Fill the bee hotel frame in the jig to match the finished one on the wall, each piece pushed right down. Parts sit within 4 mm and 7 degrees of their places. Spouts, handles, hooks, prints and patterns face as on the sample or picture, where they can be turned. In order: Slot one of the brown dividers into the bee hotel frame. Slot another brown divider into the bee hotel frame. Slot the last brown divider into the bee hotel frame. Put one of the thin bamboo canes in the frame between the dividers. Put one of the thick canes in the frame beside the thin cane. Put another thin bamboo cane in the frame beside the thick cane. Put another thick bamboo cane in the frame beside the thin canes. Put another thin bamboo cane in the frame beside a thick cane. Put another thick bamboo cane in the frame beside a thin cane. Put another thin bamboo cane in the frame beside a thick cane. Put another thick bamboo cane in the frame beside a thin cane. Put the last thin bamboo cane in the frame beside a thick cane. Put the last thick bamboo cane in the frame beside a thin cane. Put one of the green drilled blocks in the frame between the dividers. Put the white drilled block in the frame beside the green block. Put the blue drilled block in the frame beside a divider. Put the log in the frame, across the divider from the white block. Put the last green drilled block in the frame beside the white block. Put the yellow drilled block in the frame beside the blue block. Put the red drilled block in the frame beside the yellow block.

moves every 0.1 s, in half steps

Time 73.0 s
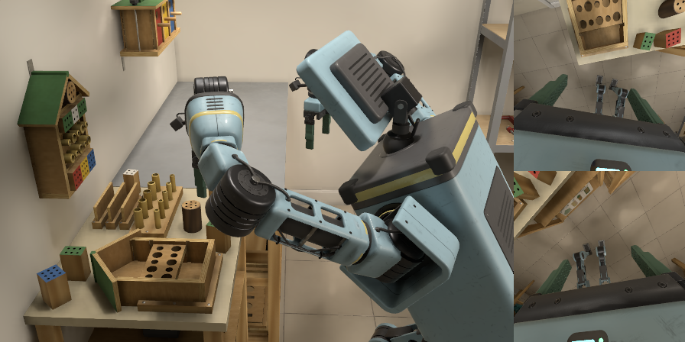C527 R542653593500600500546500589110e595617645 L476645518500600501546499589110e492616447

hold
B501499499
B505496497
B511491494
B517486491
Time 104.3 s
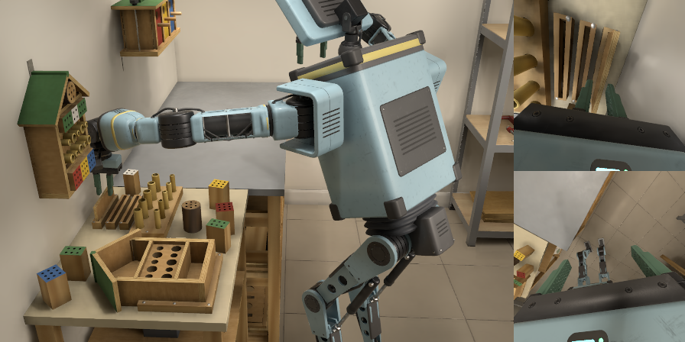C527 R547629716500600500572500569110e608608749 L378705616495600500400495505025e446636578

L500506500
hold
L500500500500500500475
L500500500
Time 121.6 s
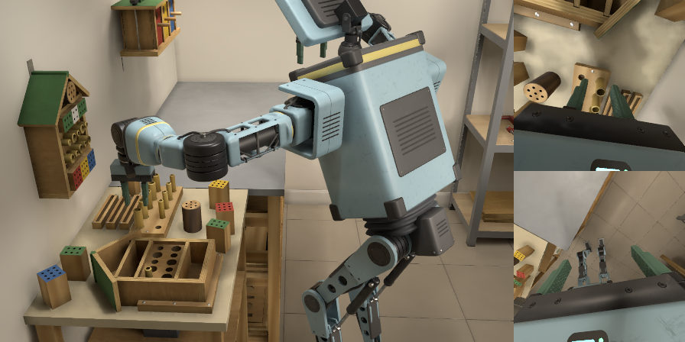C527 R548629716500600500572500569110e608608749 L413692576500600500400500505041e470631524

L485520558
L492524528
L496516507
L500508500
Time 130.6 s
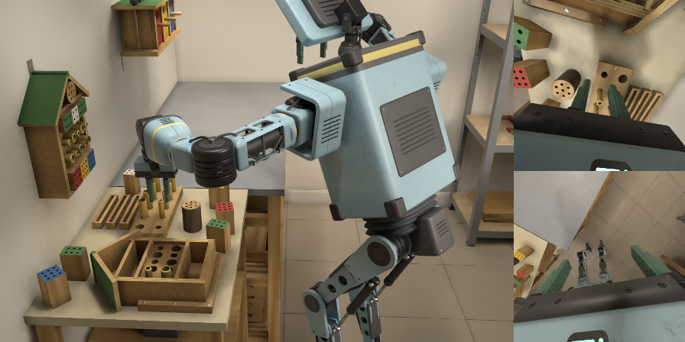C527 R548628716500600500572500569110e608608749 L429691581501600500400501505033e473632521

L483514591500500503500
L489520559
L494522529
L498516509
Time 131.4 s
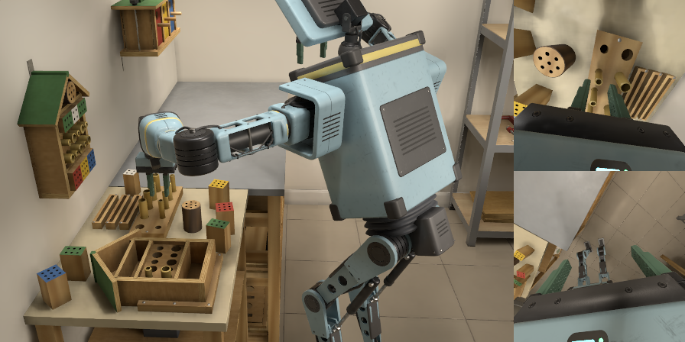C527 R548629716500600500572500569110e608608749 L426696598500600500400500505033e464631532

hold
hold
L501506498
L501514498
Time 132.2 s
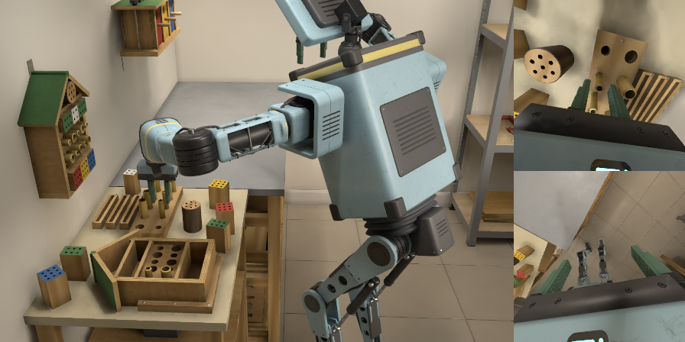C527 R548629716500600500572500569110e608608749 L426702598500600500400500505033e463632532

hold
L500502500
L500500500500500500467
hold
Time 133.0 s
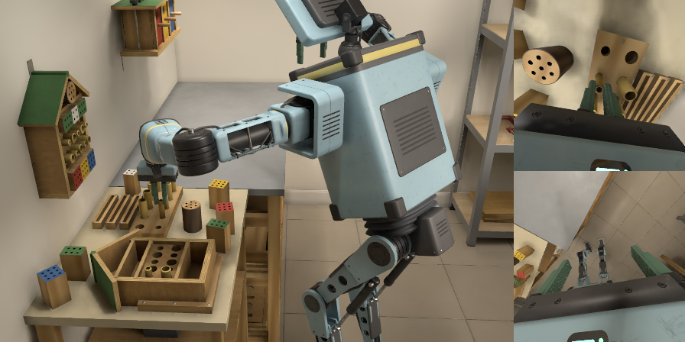C527 R548629716500600500572500569110e608608749 L426703597500600500400500505015e463632532

L500468500
L501440496
L502416489
L506408466
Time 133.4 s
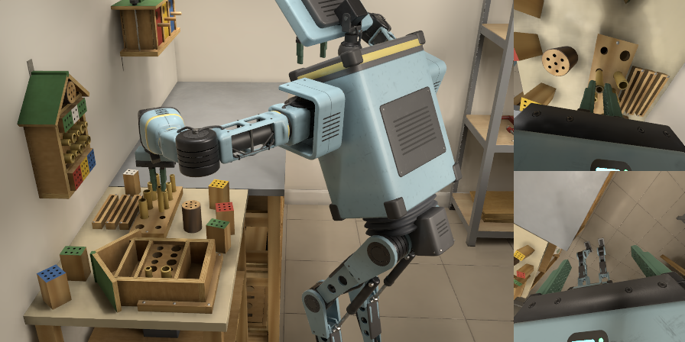C527 R548629716500600500572500569110e608608749 L426688595499600500400499505015e465631530

L512418439
Re499500502 L518438418501500498500e551514446
L521454405e562522443
L522470398e567524444
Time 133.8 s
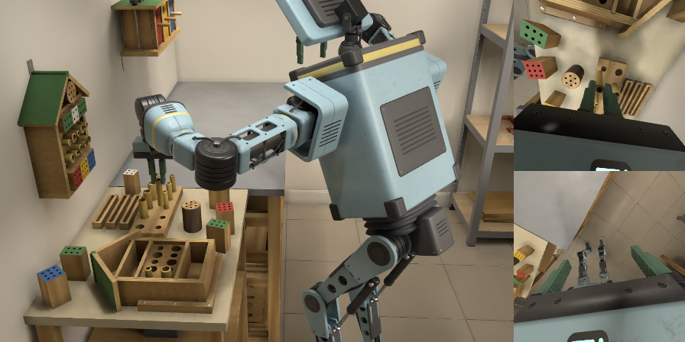C527 R548628716500600500572500569110e608608749 L431676577500600501400499505015e476633519

L523482393
L523490393e580504450
L523494393e579482454
L523498390e583470458
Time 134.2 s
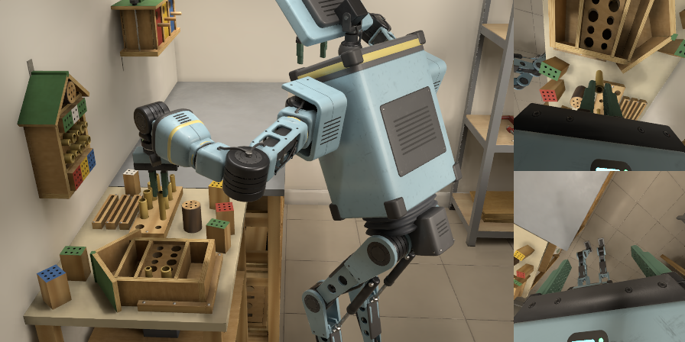C527 R548628716500600500572500569110e608608749 L436673554500600501400500505015e493634508

L521498392500500500500e584470464
L523500390e576486473
L521500392e571498479
L522512395e564504484
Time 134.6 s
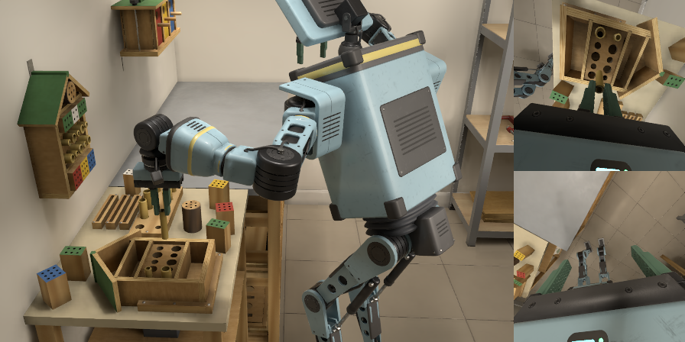C527 R548629716500600500572500569110e608608749 L441674531500600501400500505015e510630502

L521520408e552506489
L512526439e535508493
L505530473500500500500
L501520493
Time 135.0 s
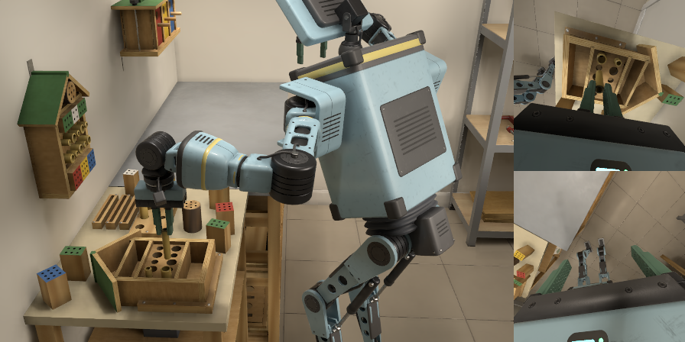C527 R548629716500600500572500569110e608608749 L443679520500600502400499505015e518632500

L500508500
hold
hold
L500500500
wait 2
L500512500
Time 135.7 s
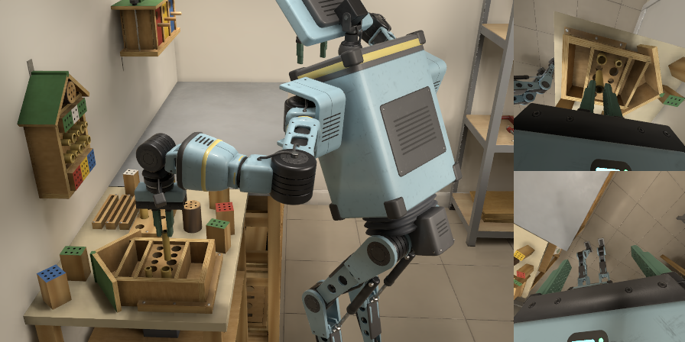C527 R548629716500600500572500569110e608608749 L443680520500600502400499505015e518632500

L501524498
L500532497498500499500
L501534496
L501530498e503508500
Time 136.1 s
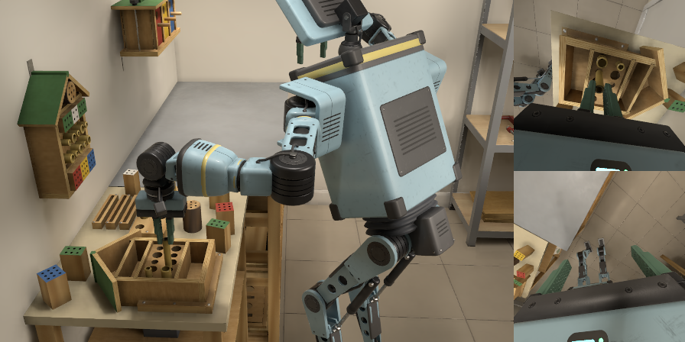C527 R548629716500600500572500569110e608608749 L443687519500600501400500505015e518632500

L501522498499500502500e506512500
L500512500
hold
hold
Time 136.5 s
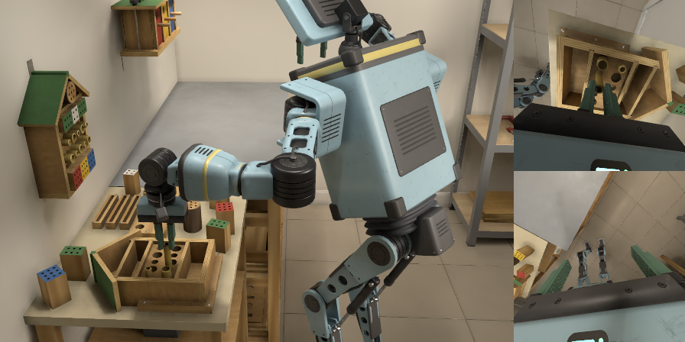C527 R548629716500600500572500569110e608608749 L444689519500600501400500505015e518634500

L500516500
L500532500
L500552500
L501564498e496516502
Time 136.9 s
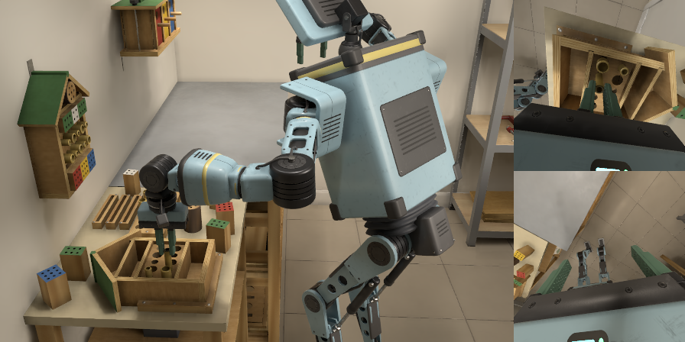C527 R548629716500600500572500569110e608608749 L444693519500600501400500505015e518635500

L501556498e499518502
L501538498e496512502
L501520498
hold
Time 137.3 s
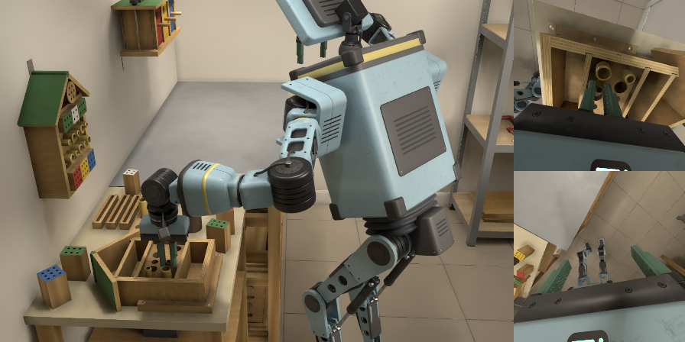C527 R548628716500600500572500569110e608608749 L443702519499600501400499505015e518637500

hold
hold
L500506500
L500502500501500498510
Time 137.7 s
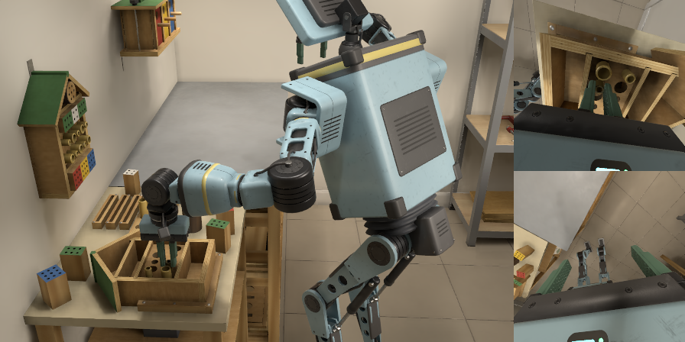C527 R548629716500600500572500569110e608608749 L443702519499600501400499505015e518637500

L500500500501500498507
L500500500
hold
L500498500
L500488500
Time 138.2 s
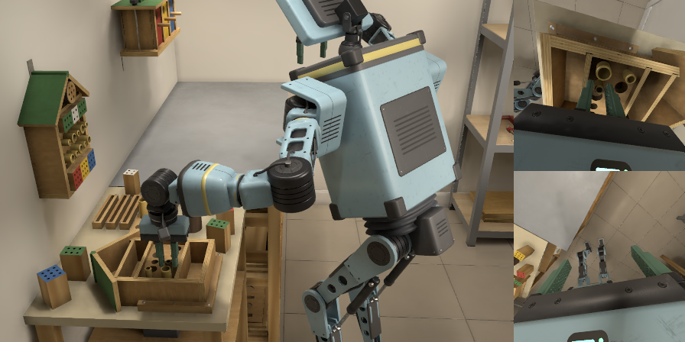C527 R548629716500600500572500569110e608608749 L444702519500600501400500505022e518637501

L497474503
L492460522e492494501
L482452545e472494505
L471464570e453494509
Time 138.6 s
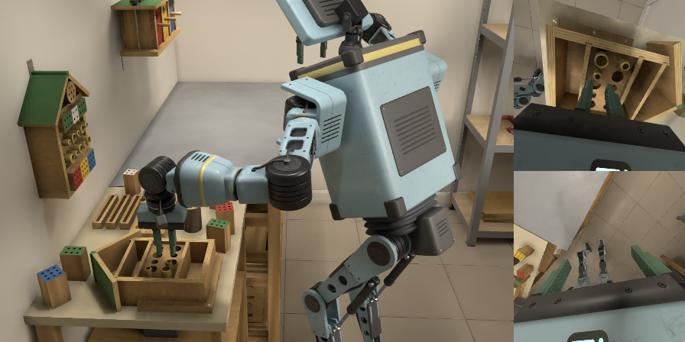C527 R548629716500600500572500569110e608608749 L442695524500600501400500505022e515635501

L464482588498500499519e439494513
L462492597e428496520
L462498599500500500500e427496524
L464500598e423498532
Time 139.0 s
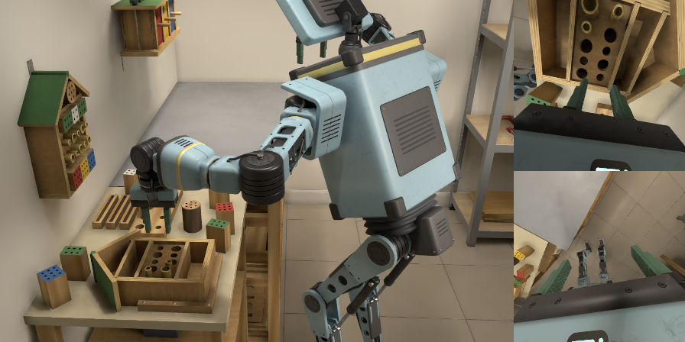C527 R547629716500600500572500569110e608608749 L434692544500600500400500505041e500634505

L462498597e426500534
L462498597
L462498597
L464498598
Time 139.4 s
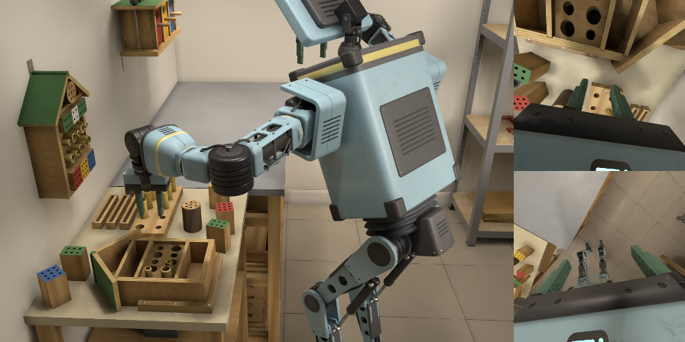C527 R548628716500600500572500569110e607609749 L425691565501600500400500505041e483633514

L465500596
L462500597
L463502595
L466506592
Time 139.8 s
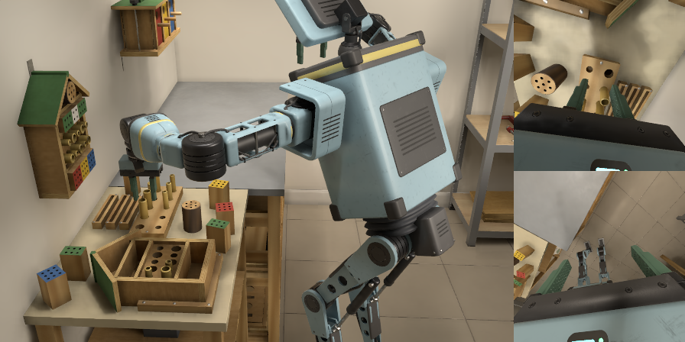C527 R548628716500600500572500569110e607609749 L417691585501600500400501505041e467631527

L470512582
L477520554
L488522526e482496524
L498516506
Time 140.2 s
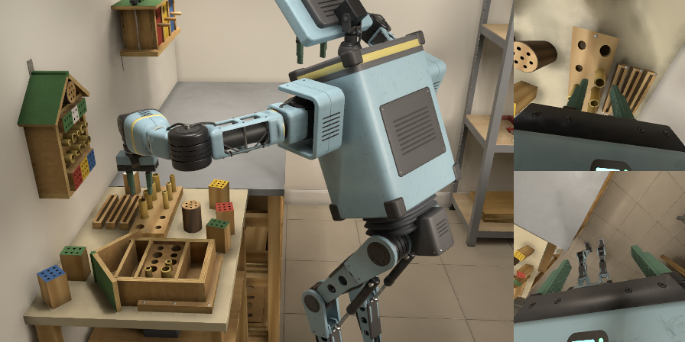C527 R547629716500600500572500569110e607609749 L412695598501600500400501505041e459631538

L500506503
L501504498
hold
hold
hold
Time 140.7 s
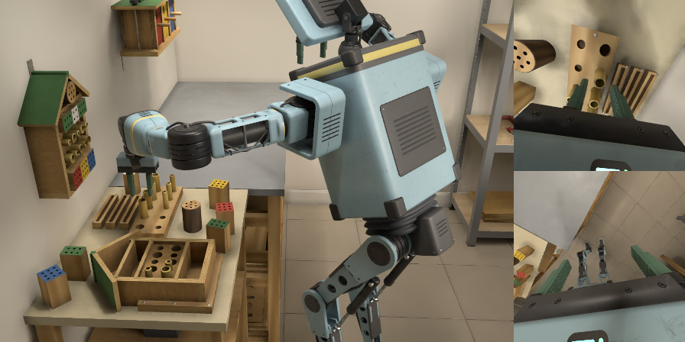C527 R548629716500600500572500569110e608608749 L412696598500600500400500505041e459631538

L500508500
L499518502
L499526502499500502500
L499530502
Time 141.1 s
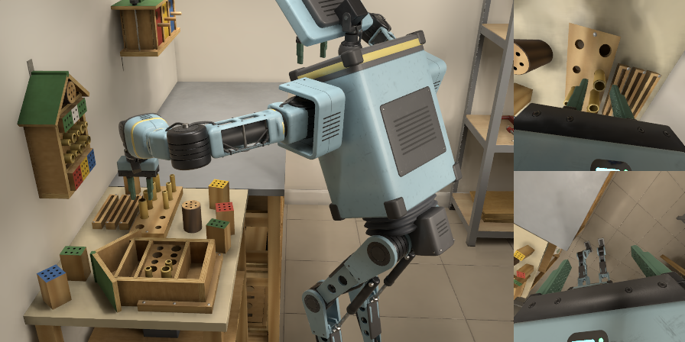C527 R548629716500600500572500569110e608608749 L412699598500600500400500505041e459631539

L500526500
L500518500
L500508500
hold
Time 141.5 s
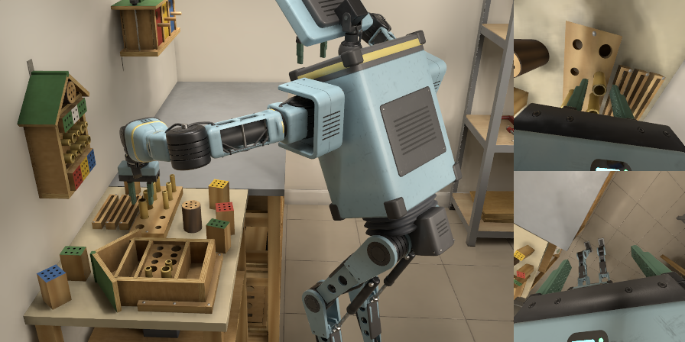C527 R548629716500600500572500569110e608608749 L412703598500600500400500505041e458632539

hold
L500500500500500500460
hold
hold
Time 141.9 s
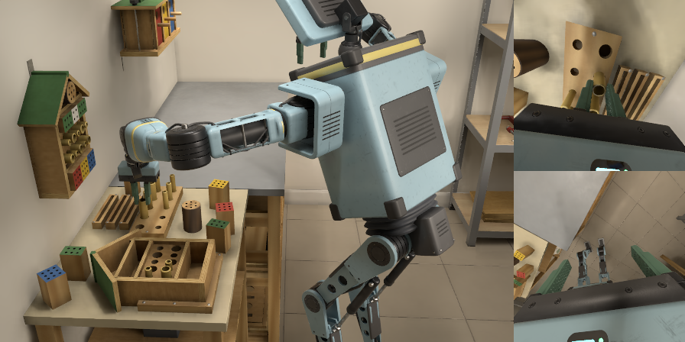C527 R548629716500600500572500569110e608608749 L412703598500600500400500505023e458632539

hold
L500492500
L500478500
L501452498
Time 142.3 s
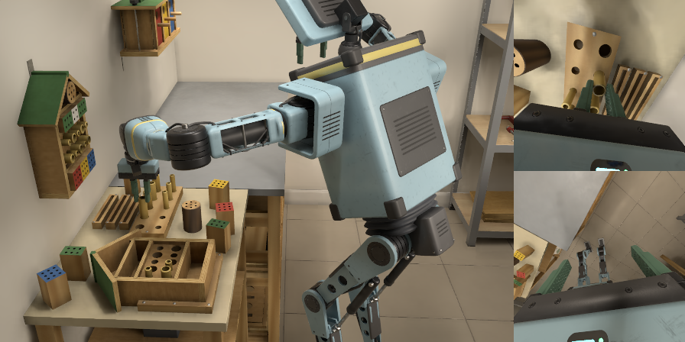C527 R547629716500600500572500569110e608608749 L412701598500600500400500505023e459631539

L502424494
L505412475
L512412452
L518428426
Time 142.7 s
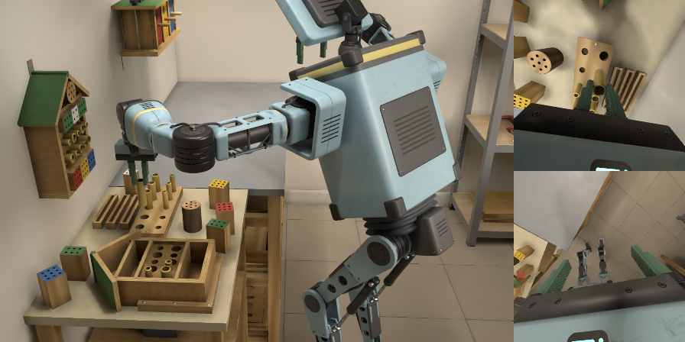C527 R548629716500600500572500569110e608608749 L413684593499600500400499505023e462630533

L523446409
L525464400e555514436
L524476395e560520439
L527486392501500498500e563522441
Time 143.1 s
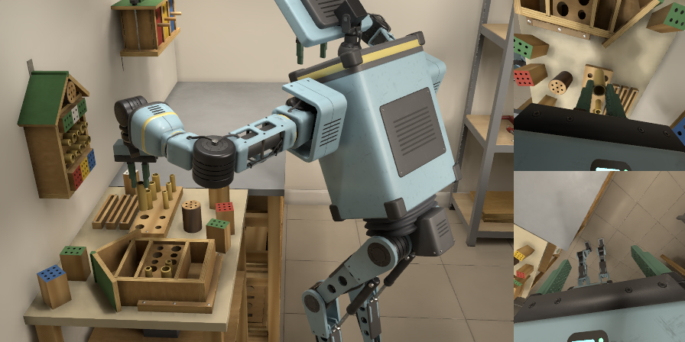C527 R548629716500600500572500569110e607609749 L420674569499600500400499506023e475632520

L527492394e567520447
L527498392
L527500392e570498458
L527500392e571480460
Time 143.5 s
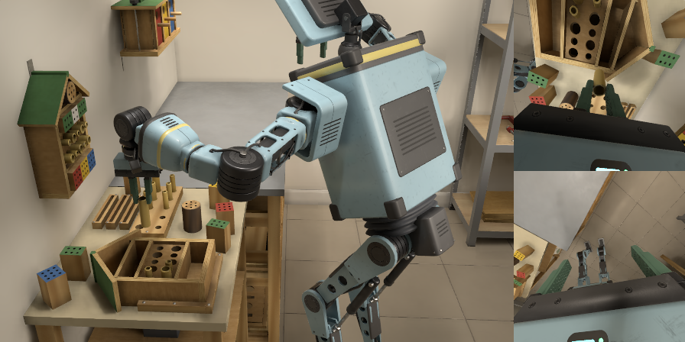C527 R547629716500600500572500569110e608609749 L425674548500600501400500506023e490635509

L528500393e568476466
L527504394e563472472
L525514400
L518522423
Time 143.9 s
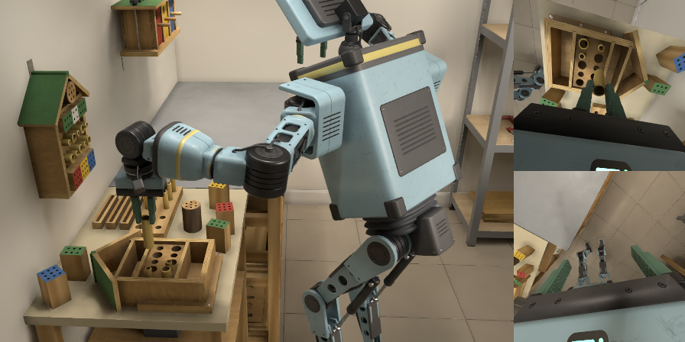C527 R548628716500600500572500569110e608608749 L432676524500600501400500505023e504630503

L511530454
L504526483
L500514497
hold
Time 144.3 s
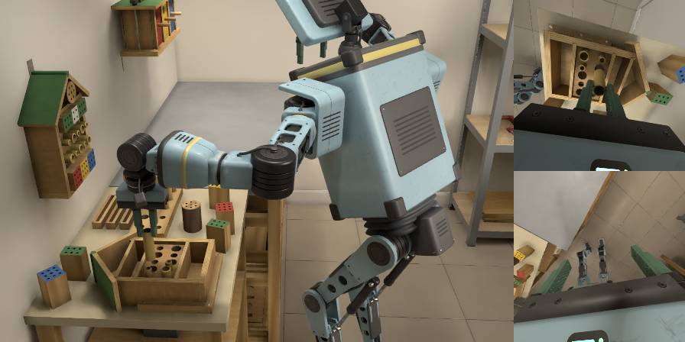C527 R548629716500600500572500569110e608608749 L433680520500600501400500505023e508630502

hold
L500500500
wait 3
L500512500
L501524498
L500532497
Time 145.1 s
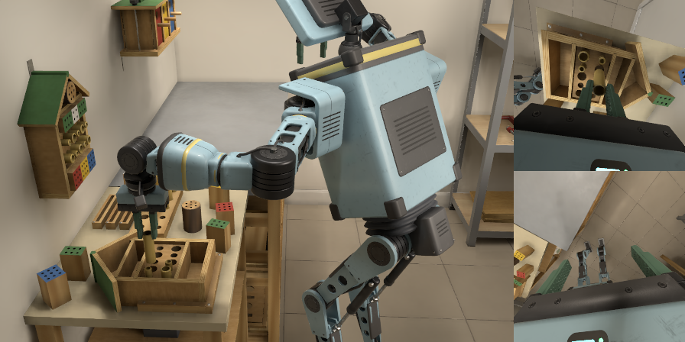C527 R548629716500600500572500569110e608608749 L433683520500600501400500505023e508630502

L500534497498500499500e500510500
L500530497
L500522500
L500512500
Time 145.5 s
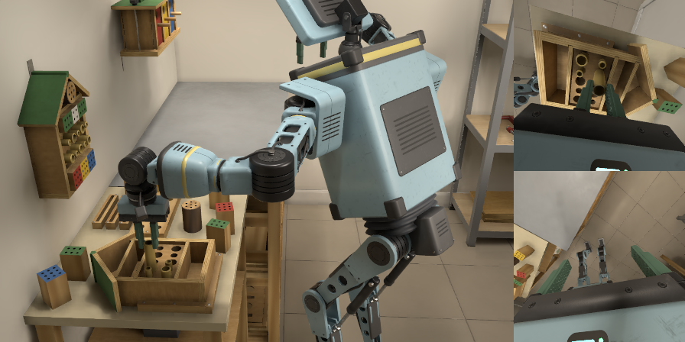C527 R547629716500600500572500569110e608608749 L433689520500600501400500505023e507632502

hold
hold
L500516500
L500532500
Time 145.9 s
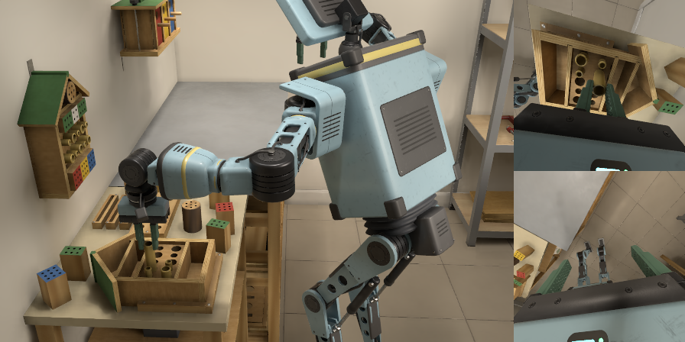C527 R548629716500600500572500569110e608608749 L433690520500600501400500505023e507632502

L500552500e496512502
L500564500e499518502
L501556498
L501538498
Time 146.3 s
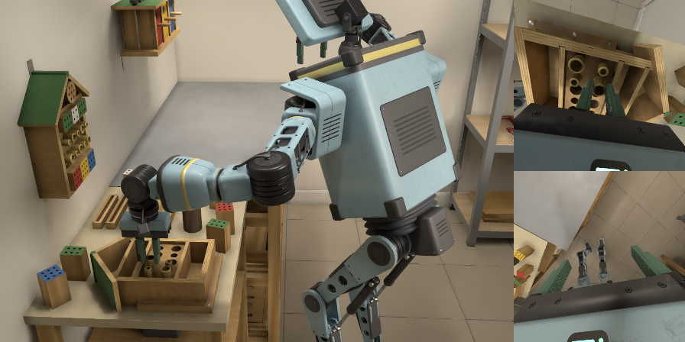C527 R548629716500600500572500569110e608609749 L432701520500600500400500505023e507634503

L500520500
hold
L501508498
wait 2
L500504500
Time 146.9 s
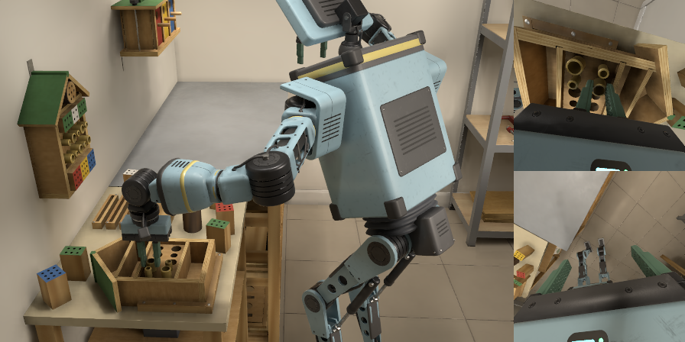C527 R548629716500600500572500569110e608608749 L432703520500600500400500505023e506634503

L500502500500500500510
L500500500500500500507
hold
hold
L500498500
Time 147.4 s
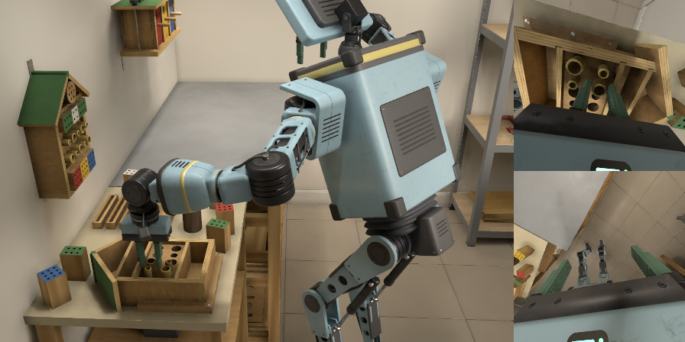C527 R548629716500600500572500569110e608608749 L432703520500600500400500505030e506634503

L500486500
L499470504
L499456528
L497452558500500500503e486496504
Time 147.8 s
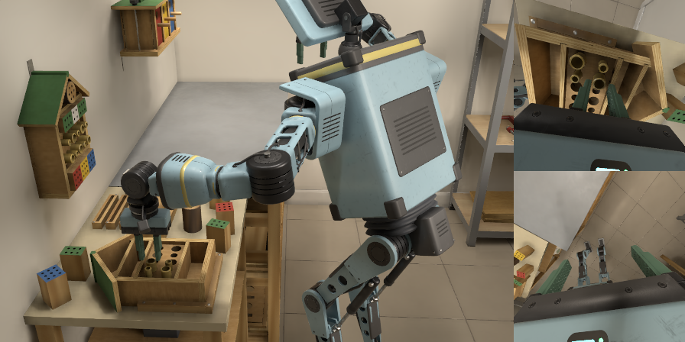C527 R548628716500600500572500569110e608608749 L432697522500600500400500505030e506633503

L495466585e471500509
L492484601e459500515
L493494610e449500520
L493498613e441502526
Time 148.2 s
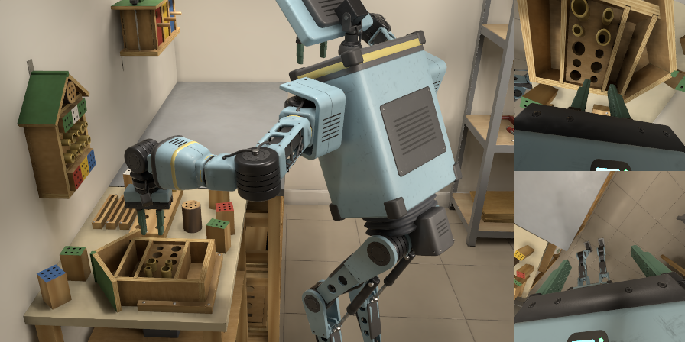C527 R548629716500600500572500569110e608609749 L431692542500600500400500505033e498633506

L493498613
L495500611
L495500611
L495498611
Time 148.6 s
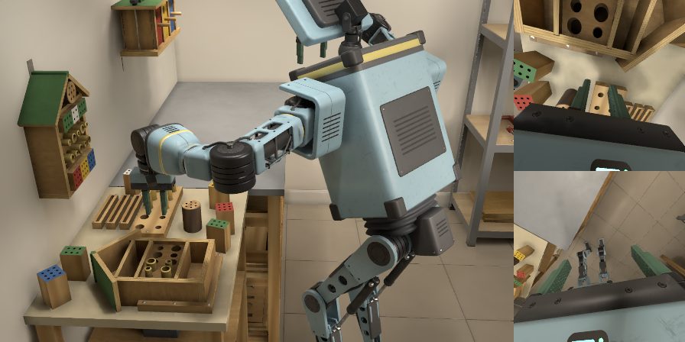C527 R548628716500600500572500569110e608608749 L430692564500600500400500505033e484632513

L495498611
L495500611
L493500610
L494500608
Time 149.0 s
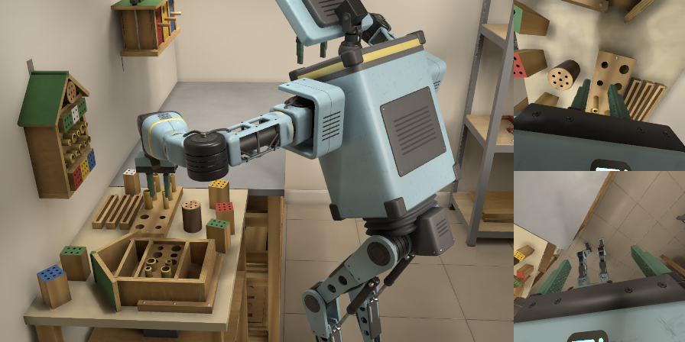C527 R548628716500600500572500569110e608608749 L428691591500600500400500505033e468631526

L495506604502500501500
L495512595
L497520566
L498524533
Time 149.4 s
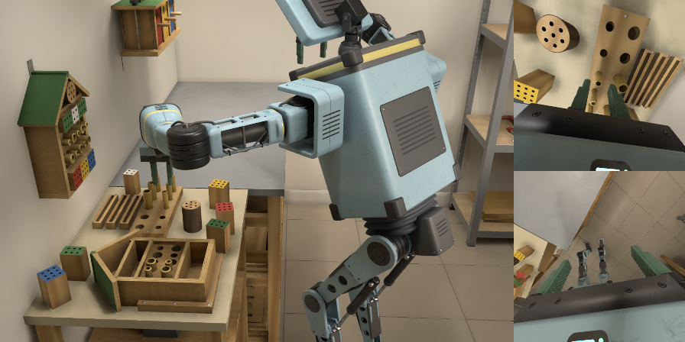C527 R548629716500600500572500569110e608608749 L427694610500600500400500505033e458631540

L499518510
hold
L500502500
hold
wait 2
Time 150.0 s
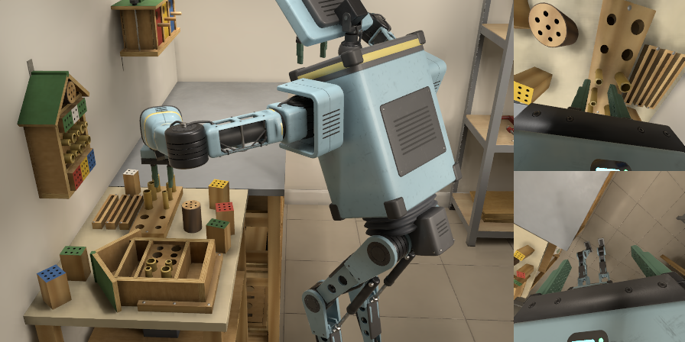C527 R548629716500600500572500569110e608608749 L427696611500600500400500505033e457632541

L500508500
L500516500
L501524498e497496503
L501528498
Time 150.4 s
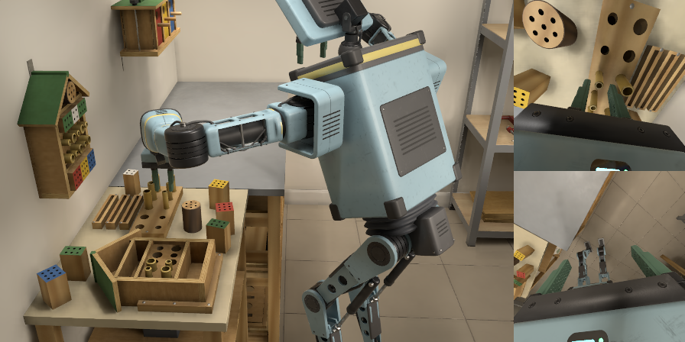C527 R548628716500600500572500569110e608608749 L427700611500600500400500505033e457632542

L500524500
L502518501
L500508500
hold
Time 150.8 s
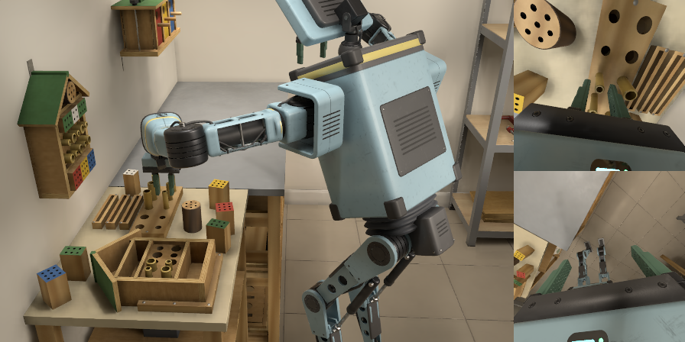C527 R548629716500600500572500569110e608608749 L427703611500600500400500505033e457632542

hold
L500500500500500500467
hold
hold
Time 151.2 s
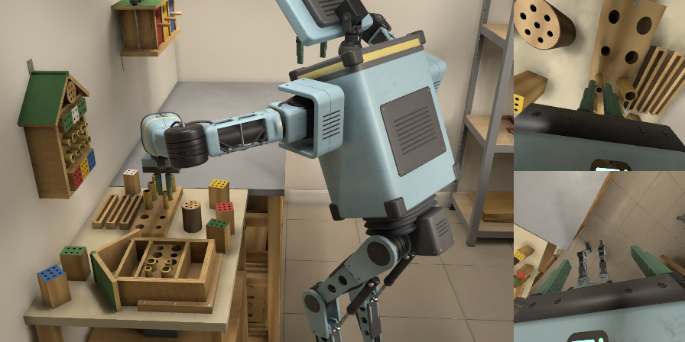C527 R548629716500600500572500569110e608608749 L427703611500600500400500505016e457632542

hold
L500498500
L500488500
L500472500
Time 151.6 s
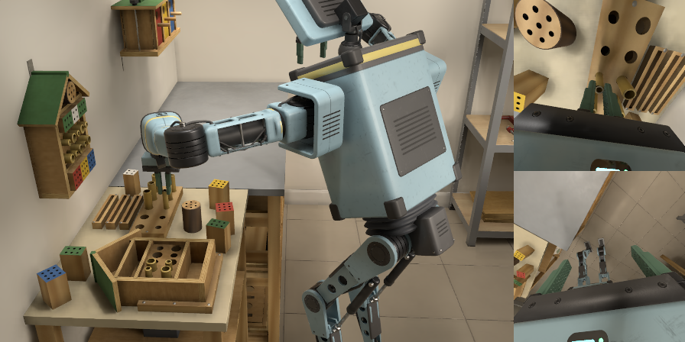C527 R548629716500600500572500569110e608608749 L427701611500600500400500505015e457632542

L500444497
L501422493
L502414473
L502418449
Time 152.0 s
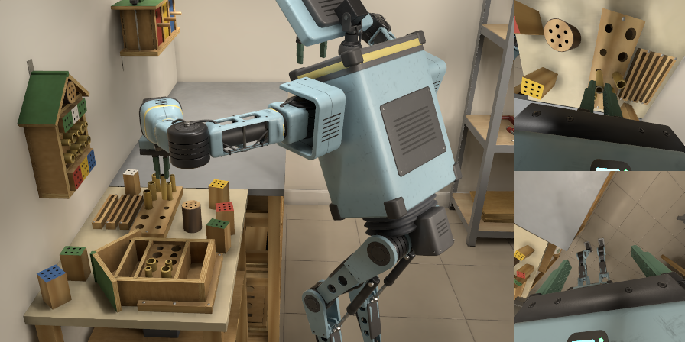C527 R548629716500600500572500569110e608608749 L427685607500600500400500505015e459630539

L504434425
L506452410
L507466403
L506478400
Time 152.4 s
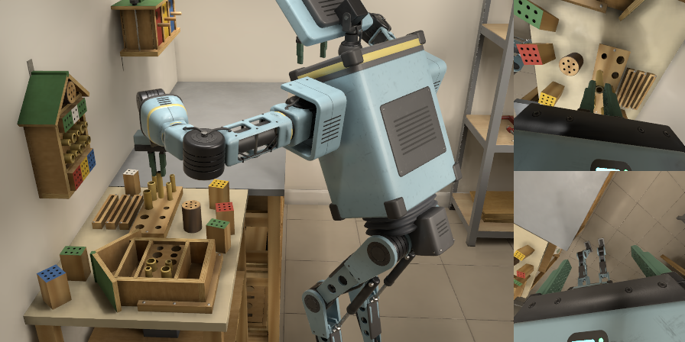C527 R548629716500600500572500569110e608608749 L429675588500600500400500505015e469630525

L506486397e562518440
L506492397501500498500e561520447
L506496397e566516451
L505498396e563512457
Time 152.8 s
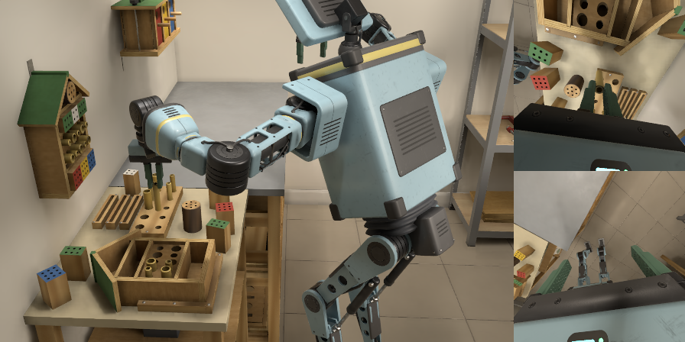C527 R548628716500600500572500569110e608608749 L430674565500600502400500506015e483633514

L506502397e560504464
L506500397e560490467
L507502396e560482470
L507502396e559478474
